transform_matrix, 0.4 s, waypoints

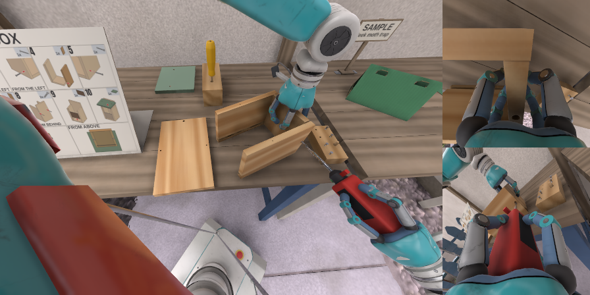R 383 -135 909, 48 88 1, 1 1 -100, 34, tips 0 -24 122, 22 0 122, 0 23 122, -25 0 122. L 490 71 915, 0 2 -100, 95 30 0, 17, tips 0 16 121, 14 0 122, 0 -14 122, -18 0 122. Base. Head 35 55. Camera 135 41 1225, 47 33 -82, 57 -82 0
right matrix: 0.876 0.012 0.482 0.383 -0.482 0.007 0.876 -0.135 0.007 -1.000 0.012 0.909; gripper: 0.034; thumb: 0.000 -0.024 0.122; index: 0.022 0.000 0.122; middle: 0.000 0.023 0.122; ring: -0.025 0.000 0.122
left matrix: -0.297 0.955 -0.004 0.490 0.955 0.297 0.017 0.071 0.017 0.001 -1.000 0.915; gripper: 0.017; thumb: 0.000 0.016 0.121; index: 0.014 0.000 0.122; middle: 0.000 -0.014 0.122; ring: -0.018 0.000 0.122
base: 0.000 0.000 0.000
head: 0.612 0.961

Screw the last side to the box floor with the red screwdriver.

right matrix: 0.877 0.006 0.481 0.385 -0.481 0.004 0.877 -0.130 0.003 -1.000 0.006 0.911; gripper: 0.020; thumb: 0.000 0.015 0.092; index: -0.024 0.001 0.074; middle: -0.002 -0.025 0.072; ring: 0.024 0.001 0.070
left matrix: -0.289 0.957 0.000 0.486 0.957 0.289 0.005 0.064 0.005 0.001 -1.000 0.916; gripper: 0.003; thumb: 0.000 -0.018 0.089; index: -0.029 0.000 0.068; middle: 0.000 0.030 0.065; ring: 0.028 0.000 0.067
base: 0.000 0.000 -0.001
head: 0.605 0.957
